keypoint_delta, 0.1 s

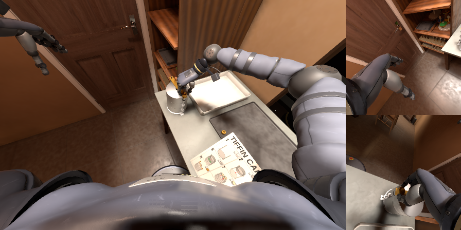R 60 471 409, 0 100 0, -98 0 -20, 11, tips 16 27 124, 15 63 125, 7 45 63, -10 43 56, -22 41 51. L -403 242 361, 0 100 0, 1 0 -100, 96, tips 15 12 123, 21 -106 124, 4 -106 125, -13 -107 122, -28 -104 102. Base. Camera 1485, 0 86 51, 100 0 0

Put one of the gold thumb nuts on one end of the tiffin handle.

R500501501489500497511501501t500501499i501499499m500500501r500499501l500499501 L500500501 B500500500
